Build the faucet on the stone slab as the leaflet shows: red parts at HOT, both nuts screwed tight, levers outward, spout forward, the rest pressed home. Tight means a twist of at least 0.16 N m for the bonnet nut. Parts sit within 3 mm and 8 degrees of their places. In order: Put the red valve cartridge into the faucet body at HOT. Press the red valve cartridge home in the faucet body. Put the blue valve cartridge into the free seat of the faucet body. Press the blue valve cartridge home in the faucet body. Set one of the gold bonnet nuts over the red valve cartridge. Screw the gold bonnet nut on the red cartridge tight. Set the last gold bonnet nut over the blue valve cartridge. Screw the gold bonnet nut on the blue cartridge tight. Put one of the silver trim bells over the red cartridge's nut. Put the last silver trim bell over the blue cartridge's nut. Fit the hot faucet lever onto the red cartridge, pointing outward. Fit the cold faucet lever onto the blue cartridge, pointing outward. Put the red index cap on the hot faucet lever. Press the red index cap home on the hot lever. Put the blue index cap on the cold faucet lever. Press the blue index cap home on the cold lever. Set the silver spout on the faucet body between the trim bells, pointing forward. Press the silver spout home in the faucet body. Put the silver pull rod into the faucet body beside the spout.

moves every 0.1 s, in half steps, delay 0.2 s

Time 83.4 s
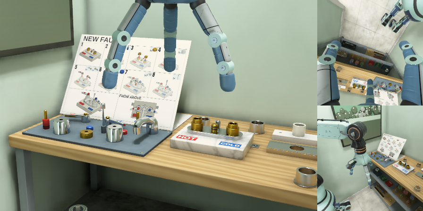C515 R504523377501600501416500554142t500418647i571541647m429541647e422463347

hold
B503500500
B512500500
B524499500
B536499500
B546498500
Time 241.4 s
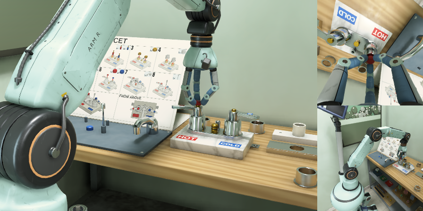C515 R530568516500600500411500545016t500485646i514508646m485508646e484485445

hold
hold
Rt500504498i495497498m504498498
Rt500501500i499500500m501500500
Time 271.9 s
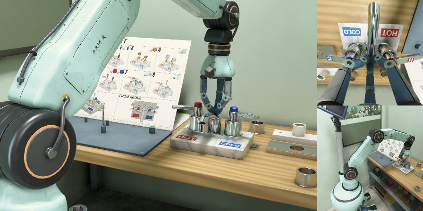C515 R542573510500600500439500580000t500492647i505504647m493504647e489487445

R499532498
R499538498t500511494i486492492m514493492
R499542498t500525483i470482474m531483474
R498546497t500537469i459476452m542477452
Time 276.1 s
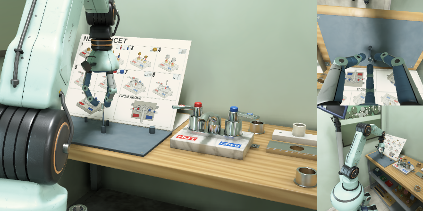C515 R462574525500600500437500578025t500479647i518510647m482510647e460478445

hold
hold
Rt500505500i495497500m505498500
hold
Rt500505500m505498500
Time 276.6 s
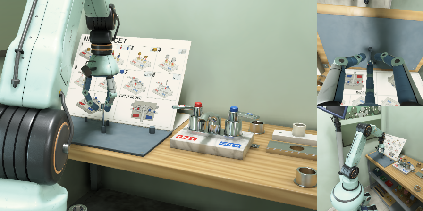C515 R462575525500600500437500578025t500479647i518510647m482510647e460478446

Rt500505500i495497500m505497500
Rt500505500i495497500m505497500
Rt500505500i495497500m505497500
Rt500501499i498499499m501499499
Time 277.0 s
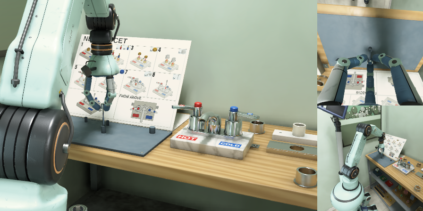C515 R462575525500600500437500578012t500486647i512507647m488507647e460478446

Rt500505497i493496496m506496496
Rt500509495i488493492m511493492
Rt500512494i486492491m515492491
R500498500
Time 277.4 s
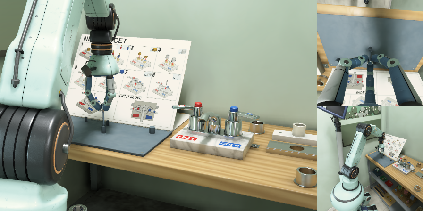C515 R462575525500600500437500578009t500487647i511506647m489506647e460478446

R500486500
R500468500t500510495m513492492
R500442500i487492492
R503424501
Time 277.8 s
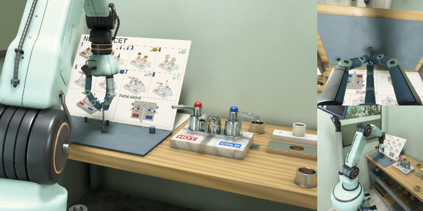C515 R462573525500600500437500578007t500488646i510506646m490506646e460477444

R516412500
R533412497
R567412495
R595416492
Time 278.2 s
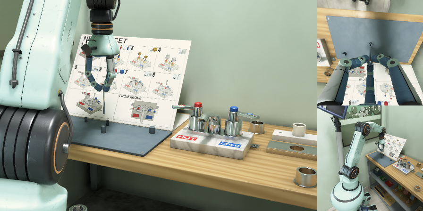C515 R464556525500600500437500577007t500488646i510506646m490506646e460474440

R615440490499502498500
R625464491
R623486492
R625498491
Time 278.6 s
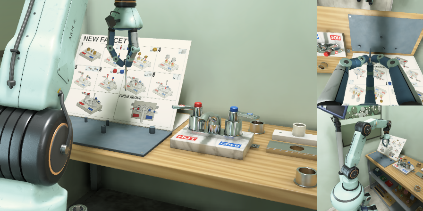C515 R485541523500600500437500578007t500488646i510506646m490506646e466475439

R627500490
R627504490500500500500
R624516489
R624534489
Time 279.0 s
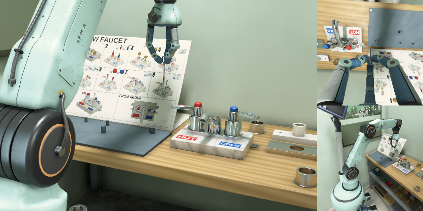C515 R512540521500600500437500578007t500488646i510506646m490506646e476480443

R613560491
R598580493
R567576495501502497500
R534558498
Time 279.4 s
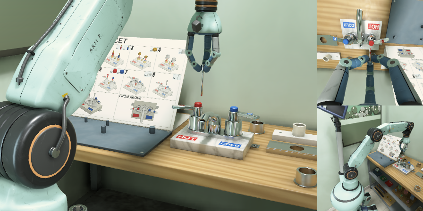C515 R538549518499600500437500578007t500488646i510506646m490506646e489490448

R511534498
hold
R498500501500500500500
hold
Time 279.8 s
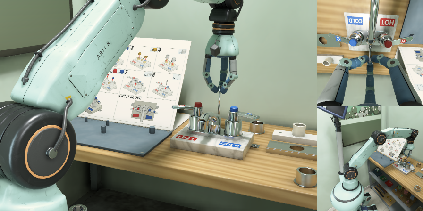C515 R545560518500600500438500578007t500488646i510506646m490506646e491492449

hold
R500500500
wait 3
R499504503
R499514503
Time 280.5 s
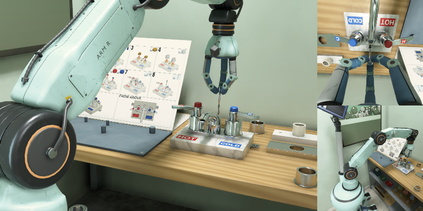C515 R545560518500600500438500578007t500488646i510506646m490506646e492492449

R501526502
R502534499
R500534500
R500528500
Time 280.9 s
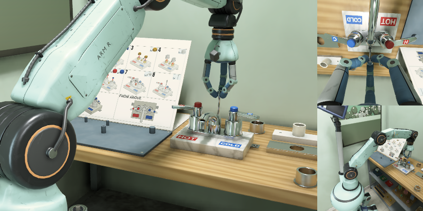C515 R545565518500600500438500578007t500488646i510506646m490506646e492493450

R500520500
hold
R500502500
hold
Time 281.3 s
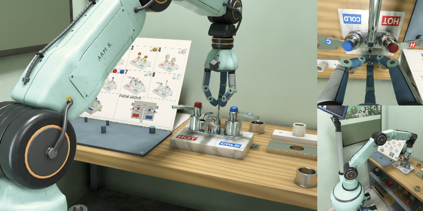C515 R545569518500600500438500579007t500488646i510506646m490506646e492494450

hold
Rt500505497i494496496m507496496
Rt500499500i499500500m501500500
Rt500498500i502501500m498501500
Rt500496500i503502500m496502500
Rt500493500i507504500m493504500
Rt500493500i507504500m493504500
Rt500496500i505503500m495503500
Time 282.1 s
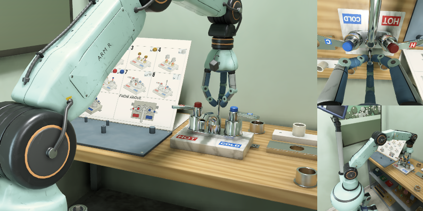C515 R545569518500600500438500579013t500485646i512507647m487507646e492494450

Rm498501500
hold
hold
R500488500t500488500i511506500m490506500
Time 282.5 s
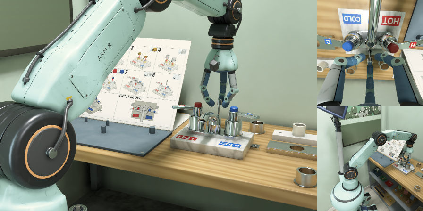C515 R545569518500600500438500579026t500479646i518510647m482511646e492494450

R500474500t500476500i521512500m479512500
R500450500t500466500i530517500m470517500
R498430497t500473500i525514500m475514500
R494420485
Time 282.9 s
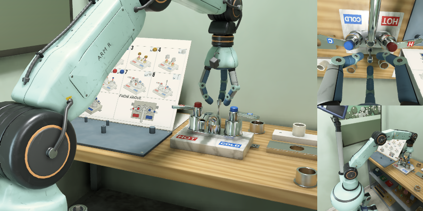C515 R545565518500600500438500578054t500464647i530517647m470517647e492493449

R486420469
R474436441
R462456418
R457474405
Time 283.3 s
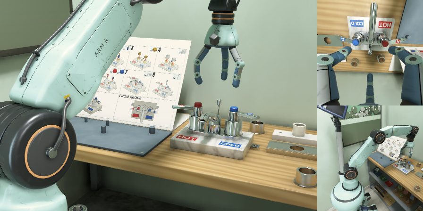C515 R543549513500600500438500579099t500442647i550529647m450528647e487485443

R457490405
R465500423
R477500446
R489500474
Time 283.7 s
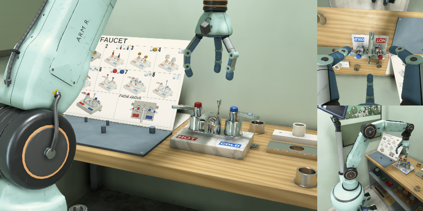C515 R534544494501600501438500578099t500442647i550529647m450529647e476471427

R497500490
hold
hold
hold
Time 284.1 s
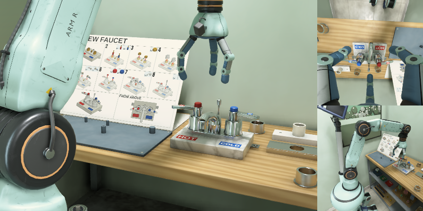C515 R531544488500600500438500579099t500442647i550529647m450529647e474469424

hold
hold
hold
hold
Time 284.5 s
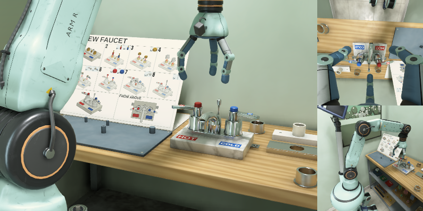C515 R531544488500600500438500579099t500442647i550529647m450529647e474469424

hold
hold
hold
hold
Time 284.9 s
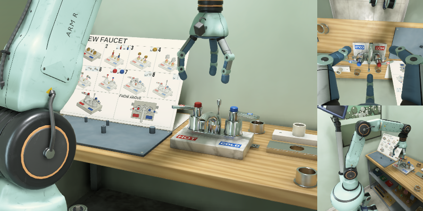C515 R531544488500600500438500579099t500442647i550529647m450529647e474469424

done
